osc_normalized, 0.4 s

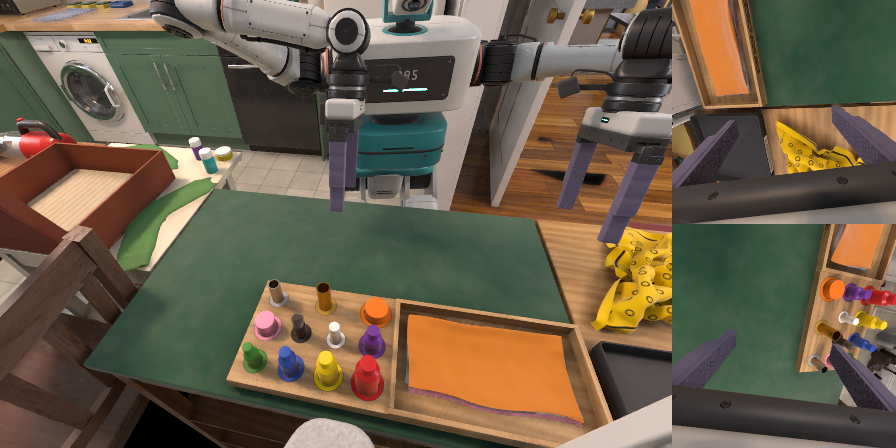R 408 -148 181, 34 -7 -94, 92 -18 35, 128. L 498 252 182, 34 -7 -94, -92 18 -35, 128. Base. Camera 873 -146 553, -71 -3 -70, 0 100 -5

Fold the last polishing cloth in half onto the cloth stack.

done
